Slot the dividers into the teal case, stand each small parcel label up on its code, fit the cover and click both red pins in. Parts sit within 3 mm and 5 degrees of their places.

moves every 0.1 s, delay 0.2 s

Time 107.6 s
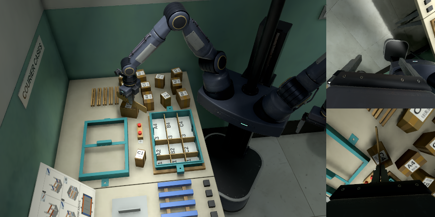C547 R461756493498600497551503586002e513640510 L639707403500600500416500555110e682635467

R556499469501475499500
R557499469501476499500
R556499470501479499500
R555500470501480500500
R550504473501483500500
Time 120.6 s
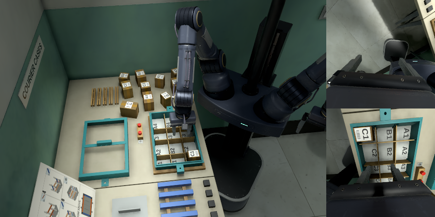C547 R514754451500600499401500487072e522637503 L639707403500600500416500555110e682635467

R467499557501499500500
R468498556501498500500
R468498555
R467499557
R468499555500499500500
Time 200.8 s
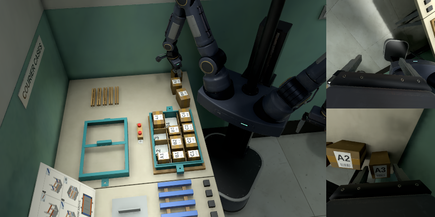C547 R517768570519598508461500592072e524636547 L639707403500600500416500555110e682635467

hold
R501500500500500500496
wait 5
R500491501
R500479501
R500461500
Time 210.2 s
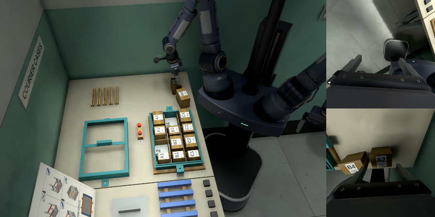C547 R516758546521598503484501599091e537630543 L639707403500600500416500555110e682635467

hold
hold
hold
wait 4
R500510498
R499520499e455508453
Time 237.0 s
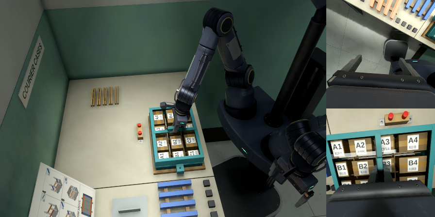C547 R510757453479598498489500599016e550635487 L595707352500600500455500589110e665635386

R501500500500500500520
hold
hold
hold
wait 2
R500498501
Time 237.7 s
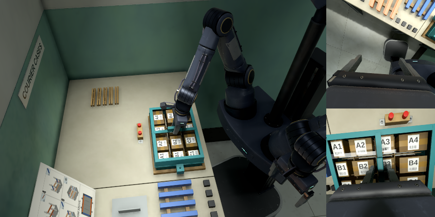C547 R510758452479598498489500599036e550635487 L595707352500600500455500589110e665635386

R500492502
R501484502500501500500
R498474503500506499500
R493468505500513499500
R483478509499521498500
R474493514499528496506
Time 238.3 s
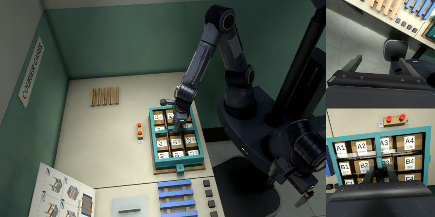C547 R509749453480598499495500600036e554632494 L596707352500600500455500589110e665635386

R468503516499533495500
R467506517499536495500
R469507516498537496500
R470506515497537496500
R470506515497537497500
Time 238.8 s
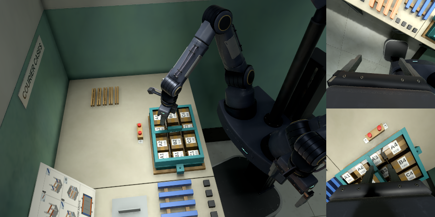C547 R494748460489599506549500587042e546636489 L595707352500600500455500589110e665635386

R469507515496536497500
R466508516496537498500
R464511516495536498500
R467521514496529499500
R470533513497520500500
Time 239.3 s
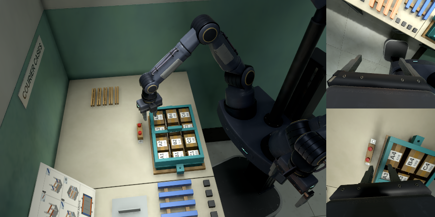C547 R477752468499600503593500536042e534645485 L595707352500600500455500589110e665635386

R481533509499511500500
R492524504
R499511500
R501504500
R501500500
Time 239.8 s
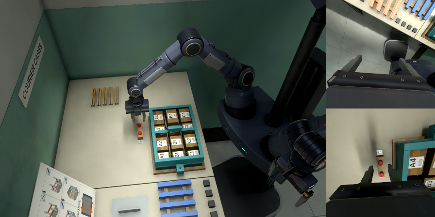C547 R466766473501600500599499511042e524656483 L595707352500600500455500589110e665635386

hold
hold
R501508501500499501500
R501517501
R501521501
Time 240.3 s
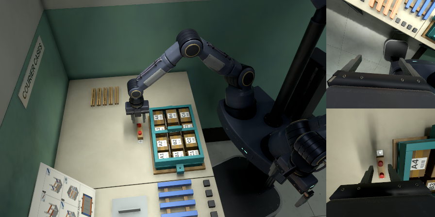C547 R466767473500600500599500512042e523656483 L595707352500600500455500589110e665635386

R501518500
R501511501
R501503501
hold
R501499500500500500460
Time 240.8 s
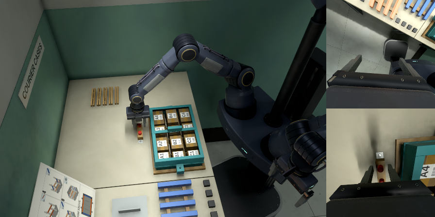C547 R466775473500600500599500512042e520660482 L595707352500600500455500589110e665635386

R501499500500500500460
R500499501500500501460
R500499501500500501467
hold
hold
hold
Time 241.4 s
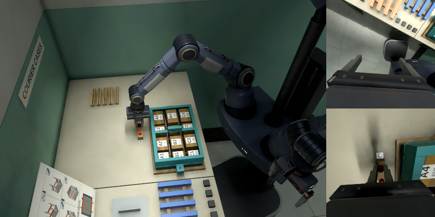C547 R466775473499600500599501512016e520660482 L595707352500600500455500589110e665635386

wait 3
R501492500
R501483500
R501473501
R502466502
R506454504
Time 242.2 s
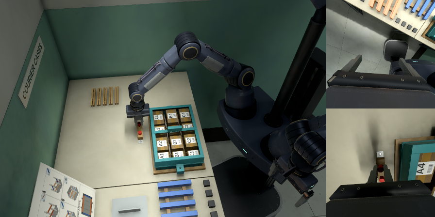C547 R466769473499600500599501512016e523657482 L595707352500600500455500589110e665635386

R513447508
R527455517500500499500
R540467526
R550482533e537472533
R553495535
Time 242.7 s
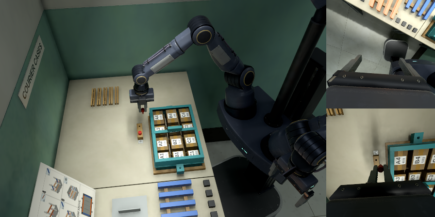C547 R476746479499600500599501512016e539641491 L595707352500600500455500589110e665635386

R554505535
R551513533
R539527525
R527538518
R514534509
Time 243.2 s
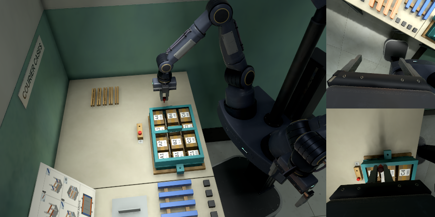C547 R502751496499600500599501512016e553633505 L596707352500600500455500589110e665635386

R505522504
R501510501
R501504501
R500500500
hold
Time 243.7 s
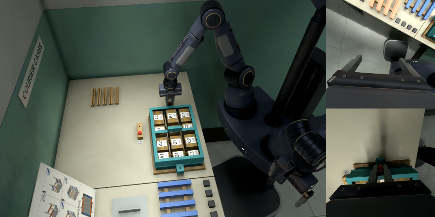C547 R505762499500600500599500512016e546636503 L595707352500600500455500589110e665635386

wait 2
R501501500
R501503500499501500500
R501505500
R501505500
R501505501
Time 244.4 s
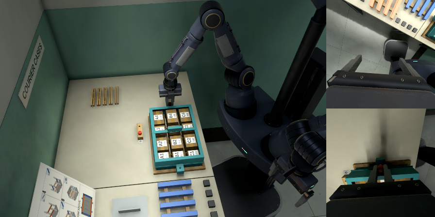C547 R505763498500600500599500511016e545637503 L595707352500600500455500589110e665635386

R501504501
R501503500
hold
hold
R500505501
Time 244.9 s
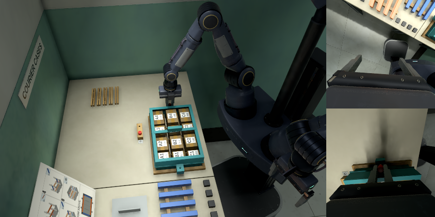C547 R505765498500600499599500511016e543638502 L596707352500600500455500589110e665635386

R500508501
R501509500
R501509500
R501511500
R500512500
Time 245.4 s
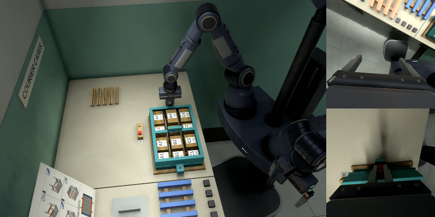C547 R505767498499600500599501511016e541639502 L596707352500600500455500589110e665635386

hold
hold
hold
R501502501
R501499501
R501498501
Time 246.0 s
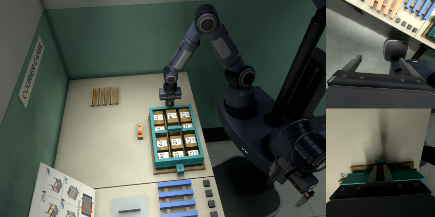C547 R505768498500600500599500511016e540640501 L596707352500600500455500589110e665635386

hold
hold
R500498500500500500514
hold
hold
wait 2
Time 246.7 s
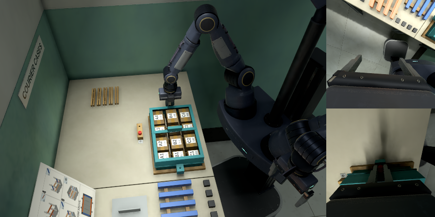C547 R505768498500600500599500511025e541639501 L595707352500600500455500589110e665635386

hold
R502498501
R502491501
R501483500500498500500
R500474500500488500500
R499469499500477500500
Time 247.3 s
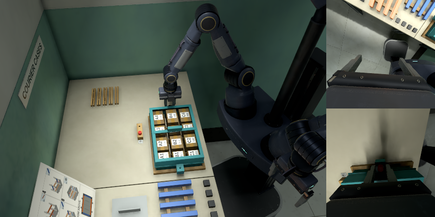C547 R505765498500600499599500511030e544637502 L595707352500600500455500589110e665635386

R496472496500472500500
R492478493500469500512
R489486489500468500500
R487492486500467500500
R486496485500465500500
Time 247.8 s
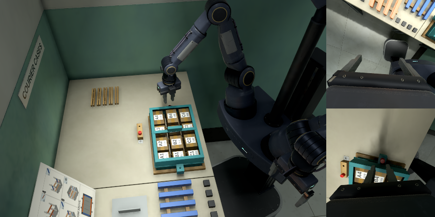C547 R503752496500600499585500553030e552634508 L596707352500600500455500589110e665635386

R485498485500464500500
R485499485500463500500
R486500485500463500500
R486500486500463500500
R487500486500464501500
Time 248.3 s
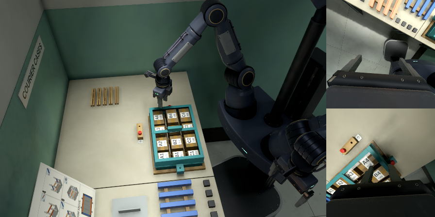C547 R495751488501600500534500594042e546637506 L595707352500600500455500589110e665635386

R487499486500463501500
R486499486500463500500
R486499486499464500500
R486500486499463500500
R487500486500463501500
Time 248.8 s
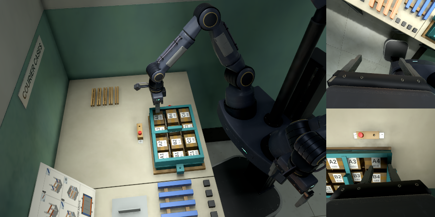C547 R487751480501600500468500595042e539641505 L595707352500600500455500589110e665635386

R487499485500463501500
R486499484500464500500
R484499484500463500500
R483500483500463500500
R483500483500464501500
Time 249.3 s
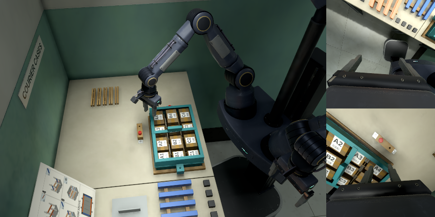C547 R479751472500600500415500553042e532646504 L595707352500600500455500589110e665635386

R483503481499465501500
R482508481499467500500
R485523485500478500500
R489534489500490501500
R495532494
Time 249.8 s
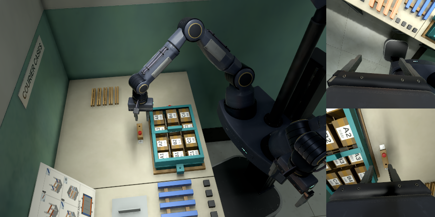C547 R469753462501600500400501494042e522655500 L595707352500600500455500589110e665635386

R499522499
R501511501500500500500
R501504501
hold
hold
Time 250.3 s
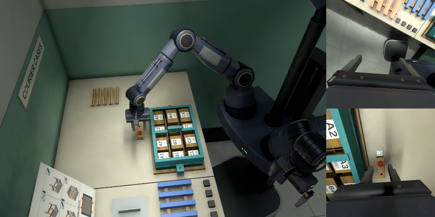C547 R467766460500600500401500489042e518661498 L595707352500600500455500589110e665635386

hold
R501508501500500501500
R501518502
R502522502
R501519501
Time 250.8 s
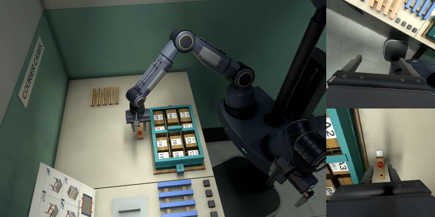C547 R467770460500600500401500489042e517663497 L595707352500600500455500589110e665635386

R501511500
hold
R501499501
R501498501500500500460
R501499500500500500460
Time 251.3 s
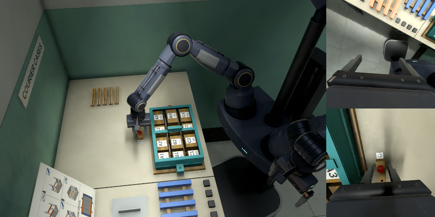C547 R467775460500600500401500489042e515666496 L595707352500600500455500589110e665635386

R500499500500500500460
hold
R501499501500500500465
hold
hold
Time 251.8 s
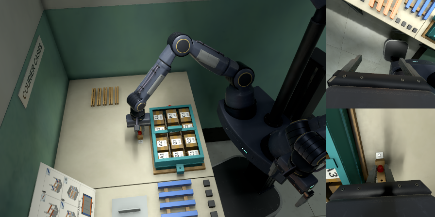C547 R467775460500600500401500489017e515666496 L595707352500600500455500589110e665635386

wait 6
R501492500
R501482500
R501471500
R501462500
R502449499
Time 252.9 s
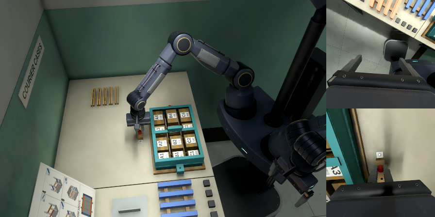C547 R467770460500600500401500489016e517662498 L595707352500600500455500589110e665635386

R506441495
R518449482
R529465469
R538482458
R544493452
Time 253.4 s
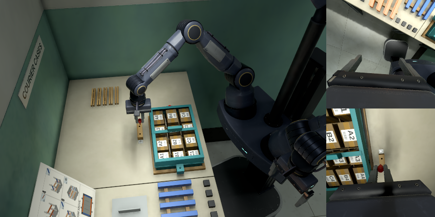C547 R472745455499600500401499489016e528650498 L596707352500600500455500589110e665635386

R546499451
R547499450
R546499451
R546501451e505501473
R544506453
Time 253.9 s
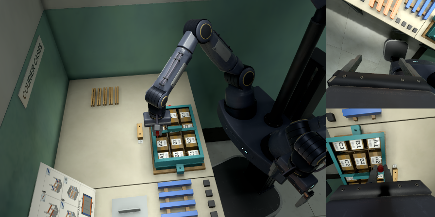C547 R495742429499600500401500489016e533646485 L595707352500600500455500589110e665635386

R541515457
R529530470
R516542484
R507538494
R502525499
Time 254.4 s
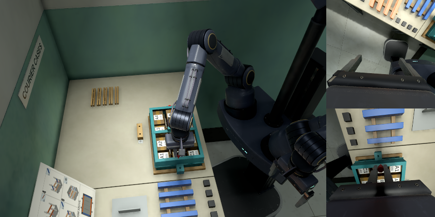C547 R514749409499600501401500489016e534649472 L596707352500600500455500589110e665635386

R500512501499500500500
R500504502
hold
hold
hold
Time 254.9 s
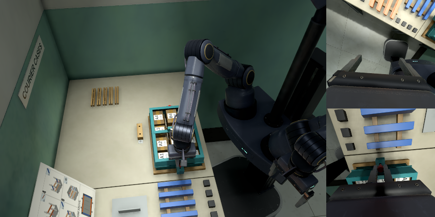C547 R516761407500600500401500489016e532654466 L596707352500600500455500589110e665635386

hold
hold
R500499501
hold
R500499501
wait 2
R500500502
R500502502
R500504502501500500500
R501504501
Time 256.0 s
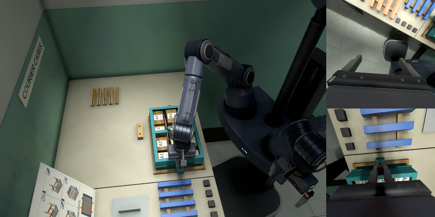C547 R515762407500600500401500489016e531654466 L596707352500600500455500589110e665635386

R501504501
R500504501
R500504501
R500503501
R500502501
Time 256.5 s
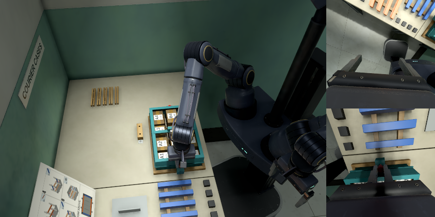C547 R515764407500600501401500489016e531655465 L596707352500600500455500589110e665635386

hold
hold
R500503501
R500506501
R500508501
R500509501
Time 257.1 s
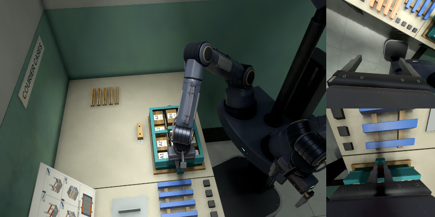C547 R515765407500600501401500489016e531656464 L596707352500600500455500589110e665635386

R500509501
R500510501
hold
hold
hold
